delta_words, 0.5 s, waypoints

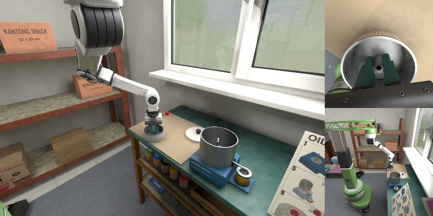R -61 527 759, 0 100 0, 100 0 5, 21. Base. Camera 562, -1 43 90, 100 2 0

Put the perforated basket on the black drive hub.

R right 4 up 73 near 2 tipaway 0 close 21
